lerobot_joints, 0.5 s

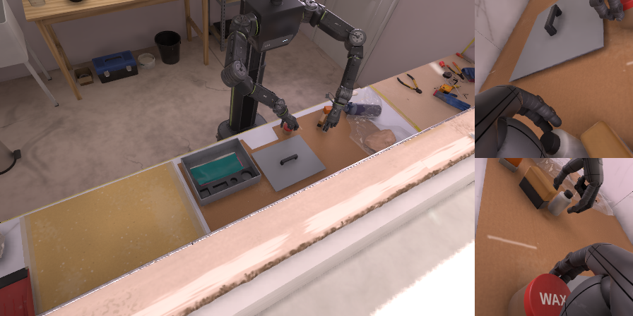R joints 84 38 -126 103 38 -21 50, 476 -91 44, 1 1 -100, 63 78 1, 60, tips 13 5 105, 20 78 106, 5 77 106, -8 34 54, -18 33 49. L joints 80 34 -118 79 99 -20 -16, 567 117 45, 0 0 -100, -59 81 0, 46, tips 12 -10 105, 20 -68 106, 6 -69 105, -8 -34 56, -18 -33 50. Torso joints 836. Base. Camera 1208 -922 1248, -46 32 -83, 48 87 7
{"right_j1.pos": 84.1, "right_j2.pos": 38.4, "right_j3.pos": -126.0, "right_j4.pos": 102.9, "right_j5.pos": 37.8, "right_j6.pos": -20.9, "right_j7.pos": 50.4, "right_grip.pos": 75, "right_thumb_x.pos": 12.8, "right_thumb_y.pos": 5.0, "right_thumb_z.pos": 105.3, "right_index_x.pos": 19.6, "right_index_y.pos": 77.9, "right_index_z.pos": 105.9, "right_middle_x.pos": 5.3, "right_middle_y.pos": 77.5, "right_middle_z.pos": 105.6, "right_ring_x.pos": -8.2, "right_ring_y.pos": 33.7, "right_ring_z.pos": 54.2, "right_little_x.pos": -17.8, "right_little_y.pos": 32.9, "right_little_z.pos": 49.0, "left_j1.pos": 80.2, "left_j2.pos": 34.0, "left_j3.pos": -117.6, "left_j4.pos": 78.7, "left_j5.pos": 99.5, "left_j6.pos": -19.6, "left_j7.pos": -16.3, "left_grip.pos": 57, "left_thumb_x.pos": 12.4, "left_thumb_y.pos": -10.3, "left_thumb_z.pos": 104.6, "left_index_x.pos": 19.6, "left_index_y.pos": -68.4, "left_index_z.pos": 105.6, "left_middle_x.pos": 5.7, "left_middle_y.pos": -68.7, "left_middle_z.pos": 105.5, "left_ring_x.pos": -8.2, "left_ring_y.pos": -33.6, "left_ring_z.pos": 55.9, "left_little_x.pos": -18.0, "left_little_y.pos": -32.6, "left_little_z.pos": 50.2, "t1.pos": 836.0, "forward.pos": 0.0, "left.pos": 0.0, "turn_left.pos": 0.0}

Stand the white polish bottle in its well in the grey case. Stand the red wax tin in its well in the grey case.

{"right_j1.pos": 84.1, "right_j2.pos": 38.4, "right_j3.pos": -126.0, "right_j4.pos": 102.9, "right_j5.pos": 37.8, "right_j6.pos": -21.0, "right_j7.pos": 50.4, "right_grip.pos": 71, "right_thumb_x.pos": 12.7, "right_thumb_y.pos": 3.4, "right_thumb_z.pos": 104.8, "right_index_x.pos": 19.5, "right_index_y.pos": 72.8, "right_index_z.pos": 105.3, "right_middle_x.pos": 5.3, "right_middle_y.pos": 72.8, "right_middle_z.pos": 105.5, "right_ring_x.pos": -8.3, "right_ring_y.pos": 33.8, "right_ring_z.pos": 55.1, "right_little_x.pos": -17.7, "right_little_y.pos": 32.9, "right_little_z.pos": 50.1, "left_j1.pos": 80.2, "left_j2.pos": 34.0, "left_j3.pos": -117.6, "left_j4.pos": 78.7, "left_j5.pos": 99.5, "left_j6.pos": -19.6, "left_j7.pos": -16.3, "left_grip.pos": 40, "left_thumb_x.pos": 12.4, "left_thumb_y.pos": -16.8, "left_thumb_z.pos": 104.6, "left_index_x.pos": 19.6, "left_index_y.pos": -60.4, "left_index_z.pos": 105.6, "left_middle_x.pos": 5.6, "left_middle_y.pos": -61.2, "left_middle_z.pos": 105.5, "left_ring_x.pos": -8.2, "left_ring_y.pos": -34.2, "left_ring_z.pos": 55.6, "left_little_x.pos": -18.3, "left_little_y.pos": -32.7, "left_little_z.pos": 49.7, "t1.pos": 836.0, "forward.pos": 0.0, "left.pos": 0.0, "turn_left.pos": 0.0}
